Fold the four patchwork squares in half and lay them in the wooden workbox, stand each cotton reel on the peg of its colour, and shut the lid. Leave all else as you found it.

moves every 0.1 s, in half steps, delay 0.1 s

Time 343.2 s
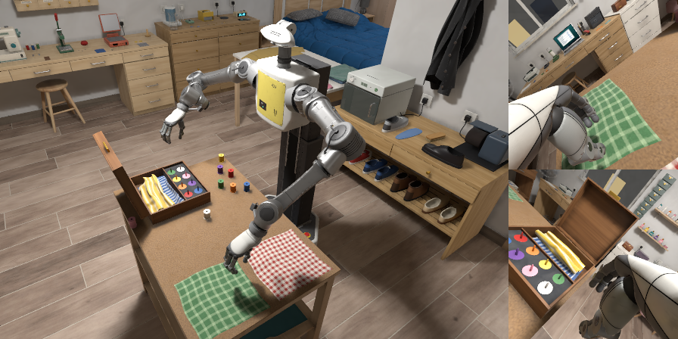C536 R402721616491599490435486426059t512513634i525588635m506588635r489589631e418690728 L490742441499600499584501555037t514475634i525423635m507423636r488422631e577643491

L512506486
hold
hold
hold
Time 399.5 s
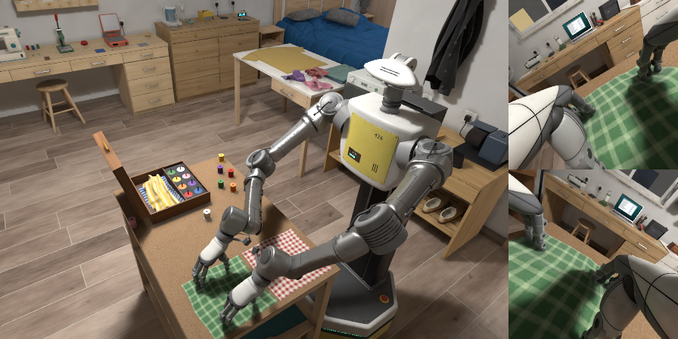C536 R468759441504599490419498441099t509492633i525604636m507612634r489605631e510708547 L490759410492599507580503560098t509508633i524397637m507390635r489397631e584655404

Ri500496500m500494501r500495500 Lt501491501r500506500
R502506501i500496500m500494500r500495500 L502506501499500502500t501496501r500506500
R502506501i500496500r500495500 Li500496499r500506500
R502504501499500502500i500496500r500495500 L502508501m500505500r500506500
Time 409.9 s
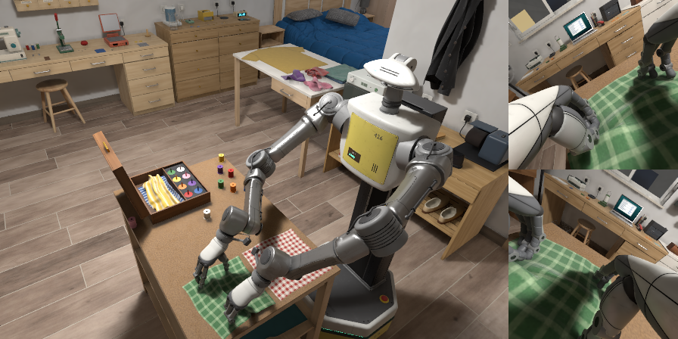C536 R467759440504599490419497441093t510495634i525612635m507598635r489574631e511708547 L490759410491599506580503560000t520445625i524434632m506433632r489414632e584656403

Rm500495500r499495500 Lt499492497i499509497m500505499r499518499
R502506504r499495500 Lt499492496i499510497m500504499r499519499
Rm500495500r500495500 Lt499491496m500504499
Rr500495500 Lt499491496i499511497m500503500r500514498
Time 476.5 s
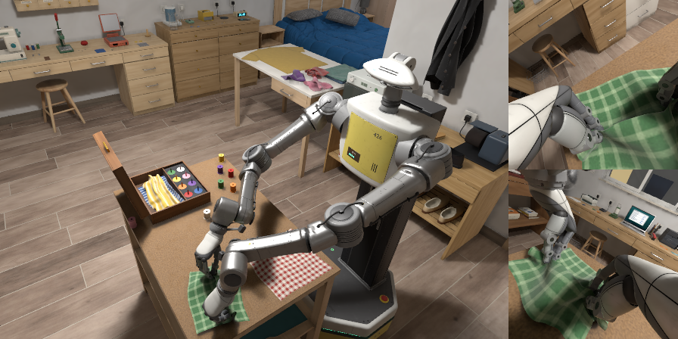C536 R467751440512598482429496430000t519552630i525568635m506555638r489555631e507704552 L479755406526592529578462550000t517458634i525447636m506449635r489449631e570673423

R505472503502502501500t499503499 L518466512492502516500t504467484
R502470504t499503499 L518464512492504516500t504467484
R503468502501502503500t499503499 L518464509492504516500t504467484
R502468504t499503499 L515462510493504517500t504467484e536478464
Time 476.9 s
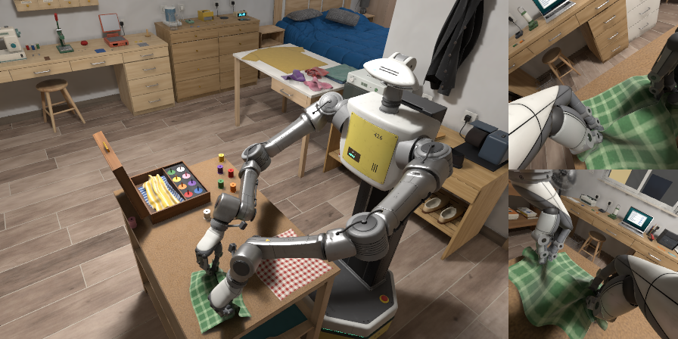C536 R467747440511598483428496431000t519552630i525568635m506555638r489555631e506703552 L481749407518596523581472551000t517458634i525447635m506449635r489449631e581667408

R502468504501502503500t499503499 L517462511492504519500t504467484
R504466505501502503500t499503499 L519462510492506519500t504467484
R507466504499502504500t499503499 L521464512493506517500t504467484
R507466504501502506500t499503499 L521464512495506516500t504467484
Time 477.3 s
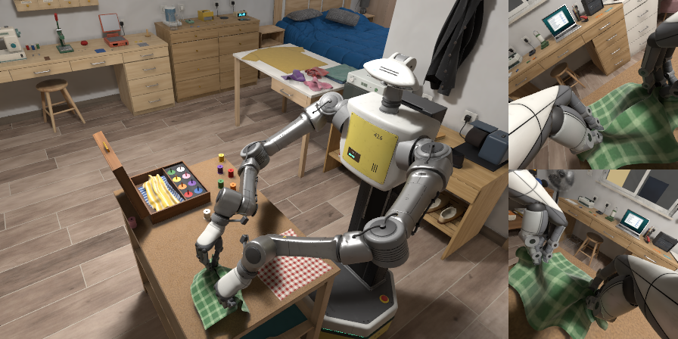C536 R468740440509598483427494432000t519552630i525568635m506555638r489555631e504701553 L484741409504599515586488549000t517458634i525447635m506449635r489449631e590663399

R507468504501502506500t499503499 L521464512495506516500t504467484
R505468503498502506500t499503499e493486500 L519464510495506516500t504467484
R505466503498502506500t499503499 L518464509493506517500t504467484
R504464505498502506500t499503499 L515462510493506517500t504467484
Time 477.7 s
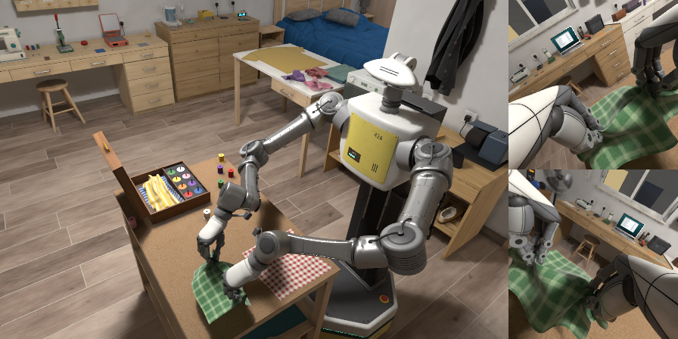C536 R468733441504598482426491433000t519552630i525568635m506555638r489555631e503699554 L488734411493599511589501546000t517458634i525447635m506449635r489449631e598662394

R505464503497502508500t499503499 L513462509495504516500t504467484
R505462503496502507500t499503499 L511462505495504516500t504467484
R505462503496502507500t499503499 L507460504493502514500t504467484e518496490
R502462504493500507500t499503499 L505460503493502514500t504467484e512494493
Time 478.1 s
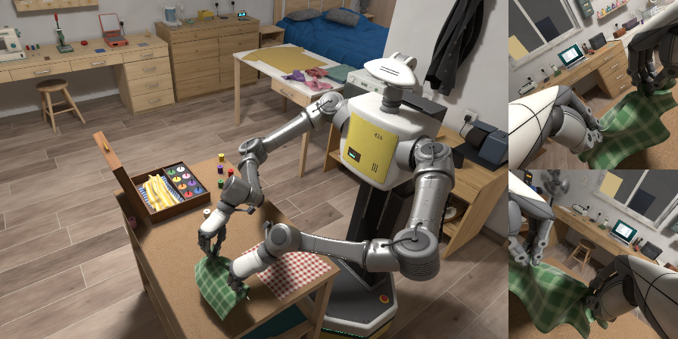C536 R469726441499598480426486434000t519552630i525568635m506555638r489555631e502698555 L489726412482598507589514543000t517458634i525447635m506449635r489449631e605662390

R502460504492500509500t499503499 L503460502494500513500t504467484
R501460506491500511500t499503499 L503460502494500513500t504467484
R502460504490500512500t499503499 L503462502494500513500t504467484
R502462504490500512500t499505498i498491497 L503464502494500513500t504467484
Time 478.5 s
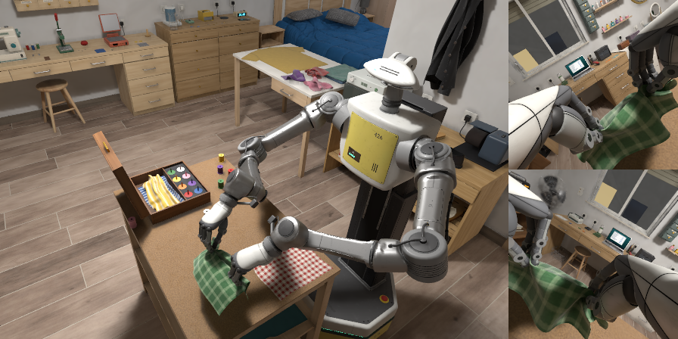C536 R469719441494597476427479435000t519552630i525568635m506555638r489555631e501697557 L490718412473596502588523542000t517458634i525447635m506449635r489449631e608661388

R503466502491500511500t499503499i499492497 L503468502495500511500t504467484
R503474502493500507500t499503499 L503472502497500508500t504467484
R502480504494500506500t499503499 L503480502498500506500t504467484
R501488503t499503499 L501488503t504467484
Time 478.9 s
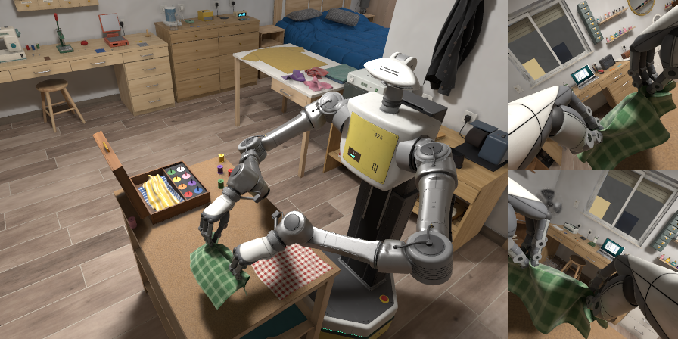C536 R469711441486594469429468437000t519552630i525568635m506556638r489555631e501698558 L490711412465594499585533541000t517458634i525447635m506449635r489449631e611661387

R501494503499500502500t499503499 L501494503t504467484
Rt499503499 Lt504467484
Rt499503499 Lt504467484
Rt499503499 Lt504467484
Rt499503499 Lt504467484
Rt499503499 Lt504467484 B500498500
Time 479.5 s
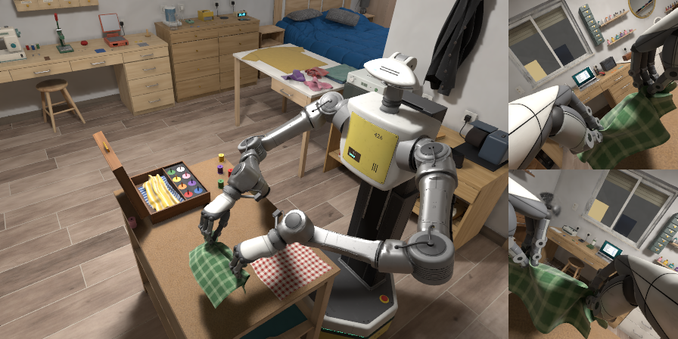C536 R469709441484593467430466438000t519552630i525568635m506556638r489555631e501698559 L490709412464593498585534540000t517458634i525447635m506449635r489449631e611661387

Rt499503499 Lt504467484 B500493500
Rt499503499 Lt504467484 B500486500
Rt499503499 Lt504467484 B500478500
Rt499503499 Lt504467484 B500470501
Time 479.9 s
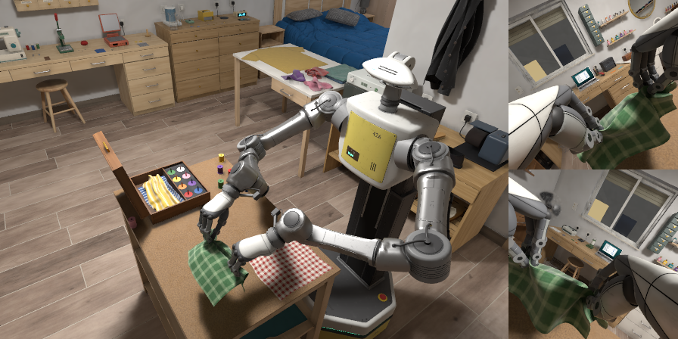C536 R467709444484593468430466437000t519552630i525568635m506556638r489555631e500698561 L488709415463593498585534541000t517458634i525447635m506449635r489449631e610661389

Rt499503499 Lt504467484 B499462501
Rt499503499 Lt504467484 B499456501
Rt499503499 Lt504467484 B499450501
Rt499503499 Lt504467484 B500445501
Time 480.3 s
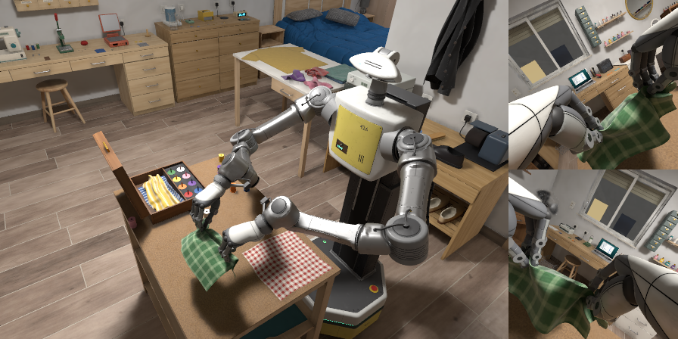C536 R458709458484593467430466437000t519552630i525568635m506556638r489555631e492698574 L479709429463593498585534541000t517458634i525447635m506449635r489449631e602661402

Rt499503499 Lt504467484 B500439501
R501498503t499503499 Lt504467484 B500435501
Rt499503499 Lt504467484 B499432501
Rt499503499 Lt504467484 B499429501
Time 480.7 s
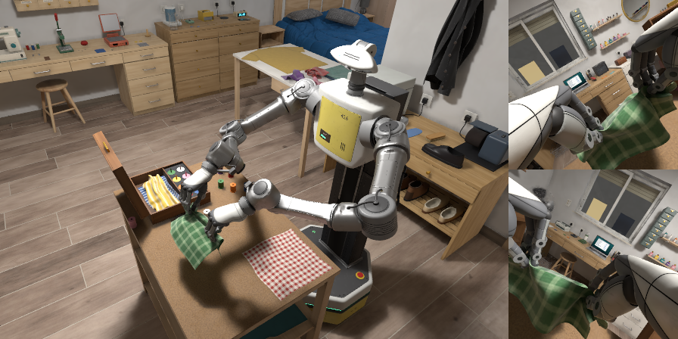C536 R445710479484593467430466437000t519552630i525568635m506556638r489555631e478698594 L465709450464593498585534541000t517458634i525447635m506449635r489449631e589661423

Rt499503499 Lt504467484 B499427501
Rt499503499 Lt504467484 B499426501
Rt499503499 Lt504467484 B499425501
Rt499503499 Lt504467484 B500425501
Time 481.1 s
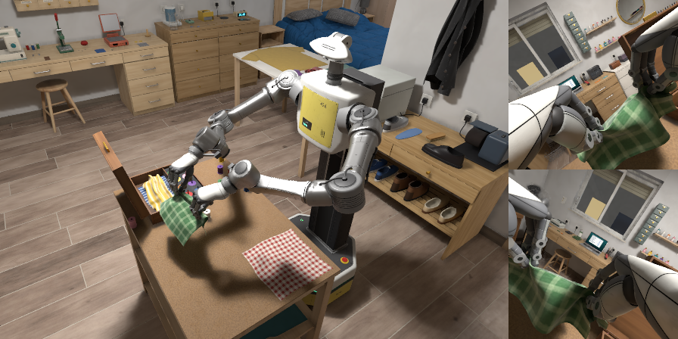C536 R429709505484593467430466437000t519551630i525568635m506556638r489555631e462698619 L449709476464593498585534541000t517458634i525447635m506449635r489449631e573661448

Rt499503499 Lt504467484 B500427501
Rt499503499 Lt504467484 B499430501
Rt499503499 Lt504467484 B499433501
Rt499503499 Lt504467484 B499437501
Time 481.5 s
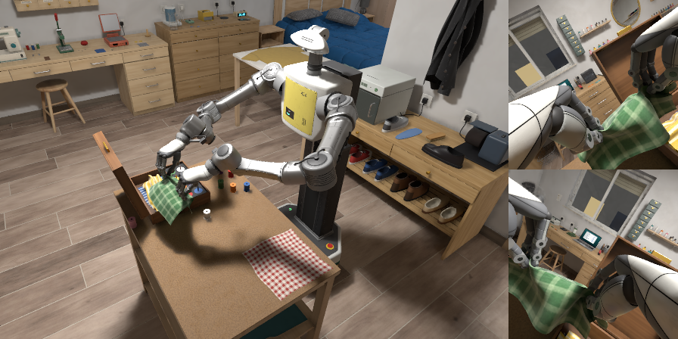C536 R414710527485593467430466437000t519551630i525568635m506556638r489555631e445698644 L435709498464593498584534541000t517458634i525447635m506449635r489449631e557661474

Rt499503499 Lt504467484 B500441501
Rt499503499 Lt504467484 B500446501
Rt499503499 Lt504467484 B500452501
Rt499503499 Lt504467484 B499458501
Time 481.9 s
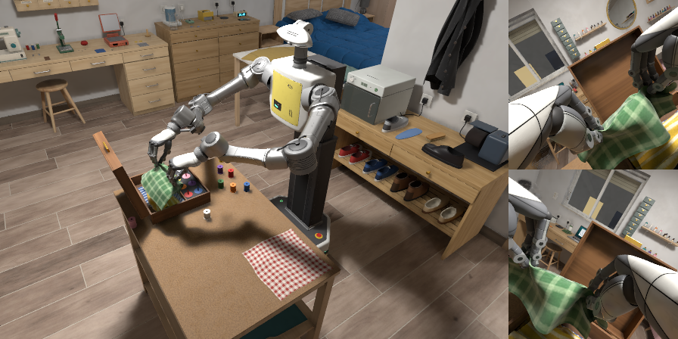C536 R399710550485593467430466437000t519551630i525568635m506556638r489555631e431698665 L420709521464593498584534542000t517458634i525447635m506449635r489449631e543661495

Rt499503499 Lt504467484 B499465501
Rt499503499 Lt504467484 B499472500
Rt499503499 Lt504467484 B500480500
Rt499503499 Lt504467484 B500488500
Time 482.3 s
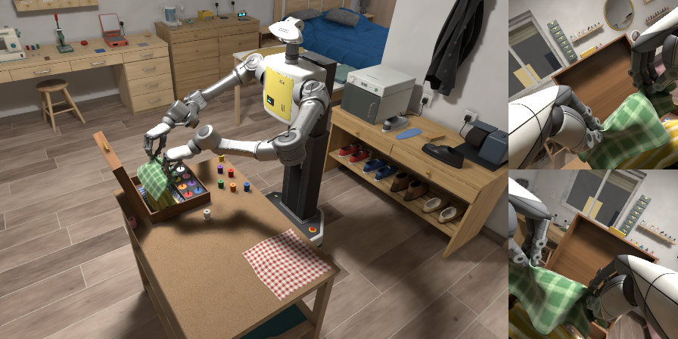C536 R392709561485593467431466437000t519551630i525568635m506556638r489555631e423698678 L413709533464593497584534542000t517458634i525447635m506449635r489449631e536661508

Rt499503499 Lt504467484
Rt499503499 Lt504467484
Rt499503499 Lt504467484
Rt499503499 Lt504467484
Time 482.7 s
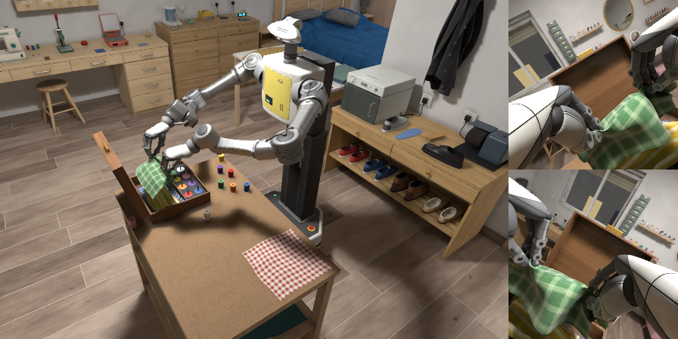C536 R391710562485593467431466436000t519551630i525568635m506556638r489555631e421698680 L412709534464593498584534542000t517458634i525447635m506449635r489449631e534661510

Rt499503499 Lt504467484
Rt499503499 Lt504467484
Rt499503499 Lt504467484
Rt499503499 Lt504467484
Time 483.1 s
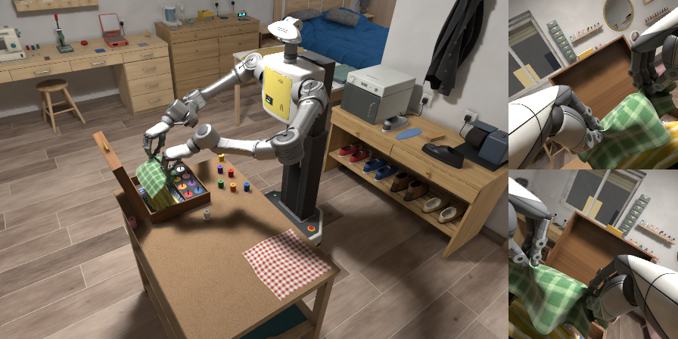C536 R391709562485593467431466436000t519551630i525568635m506556638r489555631e421698680 L412709534464593498584534542000t517458634i525447635m506449635r489449631e534661510

Rt499503499 Lt504467484
Rt499503499 Lt504467484
Rt499503499 Lt504467484
R499500502499500502500t499503499 L499498502499500502500t504467484
R496500502498502503500t499503499 L494500501498500503500t504467484
